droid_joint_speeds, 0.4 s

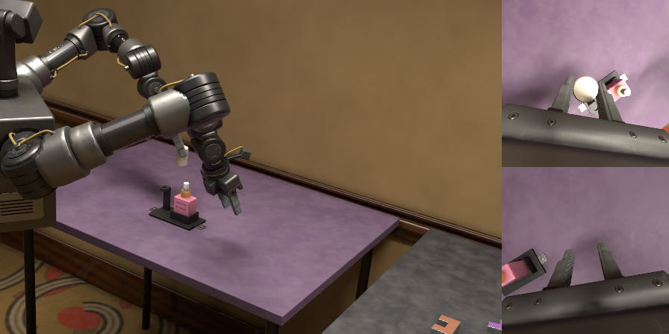R joints 119 18 -125 108 -50 -6 -17, 596 -134 124, 43 10 -90, 24 -97 0, 38. L joints 119 27 -108 117 -68 -5 -15, 558 149 183, 44 -11 -89, -26 -97 0, 35. Torso joints 621. Base. Camera -154 -1692 908, 42 83 -36, 90 -42 9

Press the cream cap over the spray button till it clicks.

[0.01, 0.00, 0.00, -0.01, 0.00, 0.01, 0.00, 0.65, 0.02, -0.34, 0.09, 0.17, 0.04, -0.05, 0.26, 1.00, -0.004, 0.000, 0.000, 0.000]
